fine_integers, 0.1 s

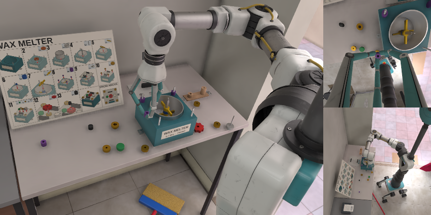R 449 -151 141, 1 1 -100, -87 -49 -2, 12, tips 0 -10 199, 11 7 199, -12 8 199. Base. Camera 0 390 753, 45 -63 -64, -74 -66 13
44869,-15070,14084,-27003,15771,-130,1192,0,-983,19900,1147,704,19915,-1153,759,19883,0,0,0

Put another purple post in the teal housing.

41482,-18215,14775,-26937,16208,27,19,0,-5,19561,-345,-123,19315,210,87,19380,2,-2,-1
